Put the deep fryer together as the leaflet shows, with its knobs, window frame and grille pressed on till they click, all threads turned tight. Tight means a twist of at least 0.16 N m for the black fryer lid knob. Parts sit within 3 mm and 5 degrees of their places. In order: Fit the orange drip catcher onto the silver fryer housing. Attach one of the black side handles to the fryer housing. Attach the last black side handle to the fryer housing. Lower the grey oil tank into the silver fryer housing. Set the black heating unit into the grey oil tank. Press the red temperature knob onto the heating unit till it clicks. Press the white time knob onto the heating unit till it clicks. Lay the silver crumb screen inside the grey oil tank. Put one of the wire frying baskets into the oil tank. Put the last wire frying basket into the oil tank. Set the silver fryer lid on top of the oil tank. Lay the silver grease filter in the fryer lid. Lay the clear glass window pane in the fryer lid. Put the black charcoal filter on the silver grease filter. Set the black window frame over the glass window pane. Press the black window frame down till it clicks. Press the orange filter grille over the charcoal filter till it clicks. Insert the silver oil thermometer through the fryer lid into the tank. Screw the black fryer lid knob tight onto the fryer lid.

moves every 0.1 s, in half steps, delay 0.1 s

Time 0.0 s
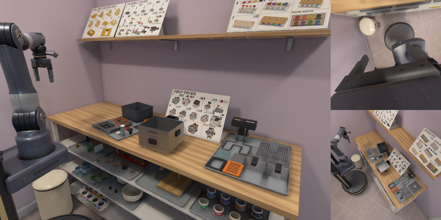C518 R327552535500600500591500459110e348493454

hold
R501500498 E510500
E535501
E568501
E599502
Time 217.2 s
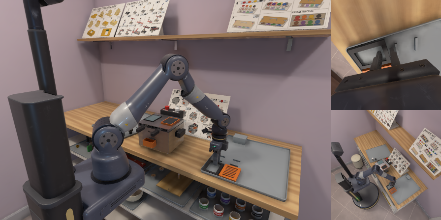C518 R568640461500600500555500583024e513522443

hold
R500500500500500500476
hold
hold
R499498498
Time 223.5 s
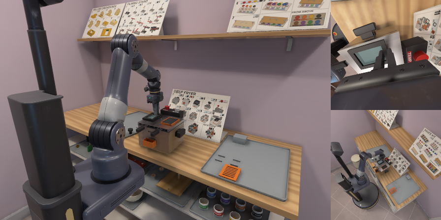C518 R491601532506600501552496585011e463503463

hold
R503500498498500501500
R500500497499500506500
R502504499500500510500
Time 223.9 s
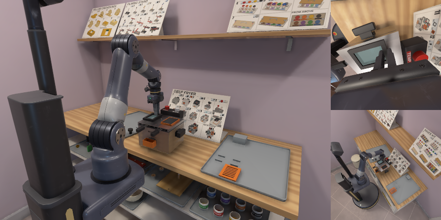C518 R492601533505600500552497585011e464503464

R502506499501500509500
R500504497501500504500
R499502496
hold
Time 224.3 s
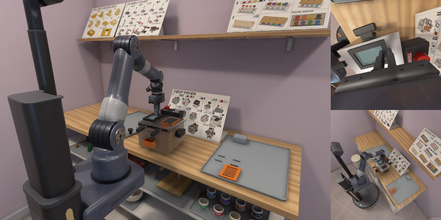C518 R492603533500600500552500585011e465504464

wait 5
R500498497500500500510
R500498497500500500507
hold
hold
hold
hold
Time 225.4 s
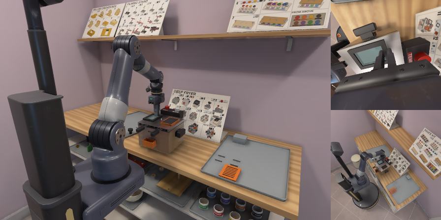C518 R492603532500600500552500585018e465504464

R499492498
R497480495
R489476481
R480480461
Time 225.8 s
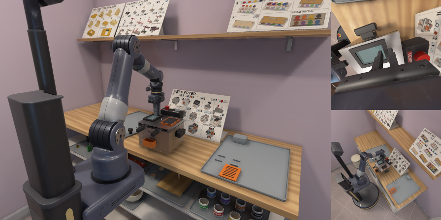C518 R491600532500600500552500585018e464502462

R475486454
R477490460
R484494474
R495496489
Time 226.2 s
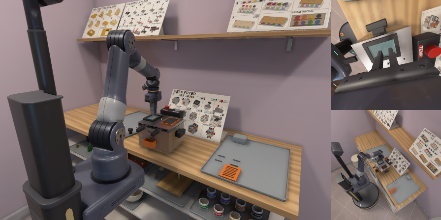C518 R486598523500600501552499585018e460499454

hold
hold
R500500497
R500500497498500501540
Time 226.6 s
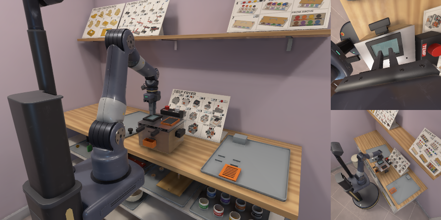C518 R486597523500600500552500585018e460498454

R500502497500500500540
R502506499500500500540
R499508498500500500540
R499510498500500500540
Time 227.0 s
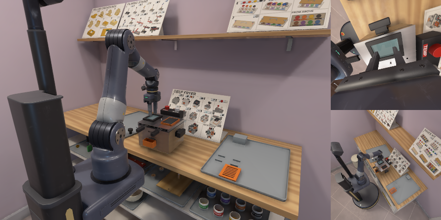C518 R486599523500600500552500585049e460499455

R500510497500500500533
R502508499
R502508499
R500508497
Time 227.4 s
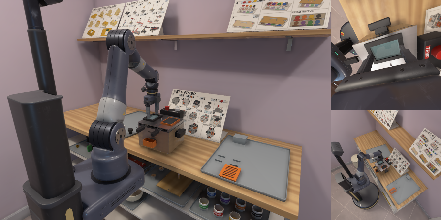C518 R486601523500600500552500585082e461499456

R500508497
R499508498
R499512498
R499516498
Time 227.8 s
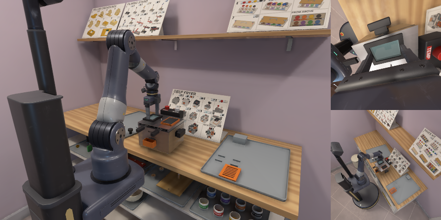C518 R486602522500600500552500585082e461499456

R499520498
R500524497
hold
hold
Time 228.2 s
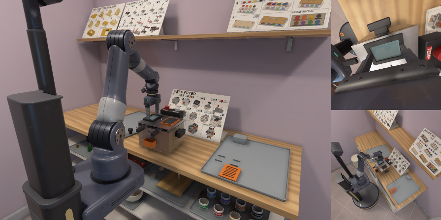C518 R486602523500600500552500585082e461499456

R500512497
R500500497
R500490497
R500482500
R500484500
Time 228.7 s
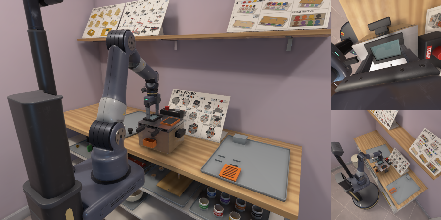C518 R486600523500600500552500585082e461499455

hold
hold
hold
R500472497500500500504
R504444495
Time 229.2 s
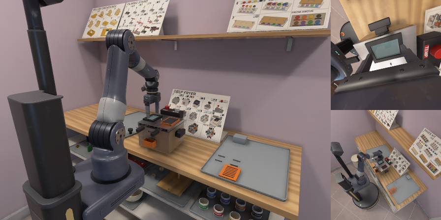C518 R486599522500600499552500585083e460499454

R524436478500510500500
R547450459500524500500
R565480442500532500500
R573510434500536500500
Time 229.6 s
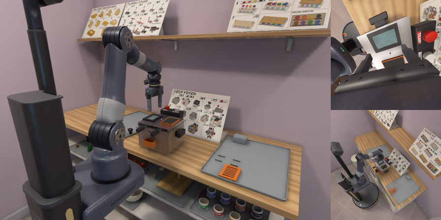C518 R493587517500600500562500579086e460496446

R575524433500536500500
R575524433500536500500
R575524430499538498500
R574524431499538498500
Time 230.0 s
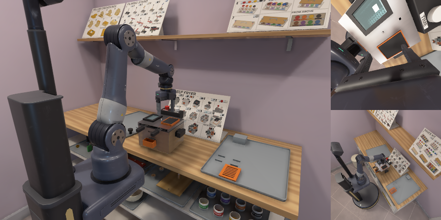C518 R509592502499600500581500558086e464496442

R575524433500536500500
R575524433500536500500
R577526432499538498500
R577526432499538498500
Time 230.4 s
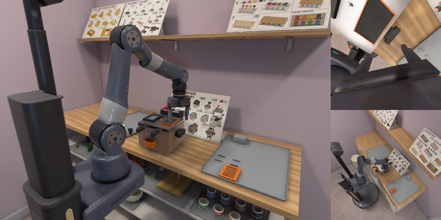C518 R526597487499600500594501533086e472497441

R575524433499536498500
R575524433499536498500
R575524433499536498500
R575524433499538498500
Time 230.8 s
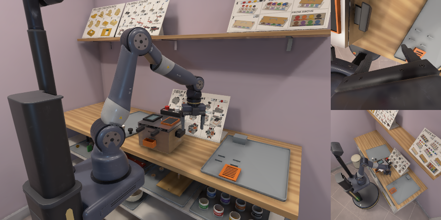C518 R542603472500600500600500505086e482500439

R573524434499538498500
R573524434500536500500
R573524434500536500500
R575526433499538498500
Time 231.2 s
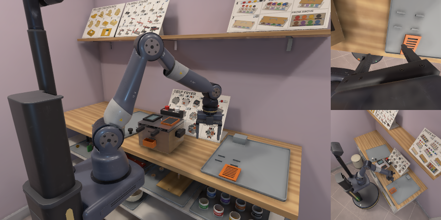C518 R559608458499600500597501476086e494505436

R573526434499536498500
R570528436499536498500
R556540448499528498500
R538552464499520498500
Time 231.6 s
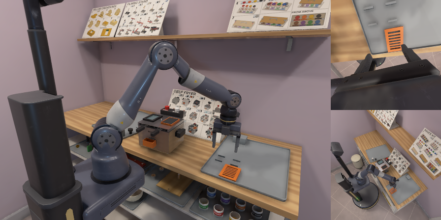C518 R575615443499600500587500451086e506514432

R517554483
R504548495
R500528500
hold
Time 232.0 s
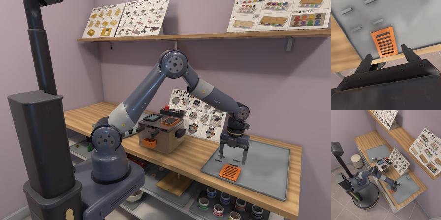C518 R579626440500600500584500445086e512518432

hold
hold
R497500500
hold
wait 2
